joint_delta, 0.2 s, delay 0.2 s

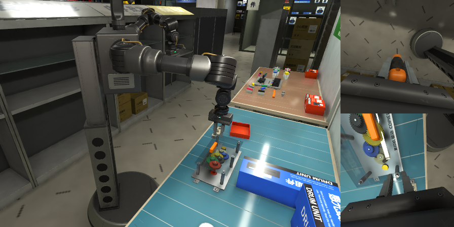R joints 89 34 -114 97 -66 -3 -76, 517 -269 89, 0 0 -100, -75 67 0, 24. L joints 130 57 -125 130 -77 15 115, 400 380 290, 0 0 -100, -69 -72 0, 33. Torso joints 801. Base. Camera 83 -1112 661, 18 87 -45, 98 -20 2

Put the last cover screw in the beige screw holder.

R501501500501499500500476 L500500500500500500500469 B500500500
